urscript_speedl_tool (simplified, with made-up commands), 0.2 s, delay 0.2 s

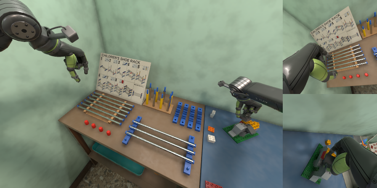R 542 488 402, 9 96 -25, 95 0 32, 15, tips 15 26 124, 15 67 125, 6 45 62, -11 40 106, -22 42 51. L -234 234 392, 0 100 0, -17 0 -99, 25, tips 15 -19 125, 15 -75 125, 6 -44 74, -10 -40 67, -21 -39 59. Base. Camera 598, 0 65 76, 100 0 0

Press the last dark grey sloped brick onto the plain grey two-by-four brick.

right: speedl(in_tool([0.000, 0.000, 0.000, 0.00, 0.00, 0.00]), a=5)
right: rq_move(255)
right: set_thumb([0.000, 0.000, 0.000])
right: set_index([0.000, 0.000, 0.000])
right: set_middle([0.000, 0.000, 0.000])
right: set_ring([0.001, 0.003, 0.009])
right: set_little([0.000, 0.000, 0.000])
left: speedl(in_tool([0.000, 0.000, 0.000, 0.00, 0.00, 0.00]), a=5)
left: rq_move(188)
left: set_thumb([0.000, 0.000, 0.000])
left: set_index([0.000, 0.000, 0.000])
left: set_middle([0.000, 0.000, 0.000])
left: set_ring([0.000, 0.000, 0.000])
left: set_little([0.000, 0.000, 0.000])
set_base([0.000, 0.000, 0.00])
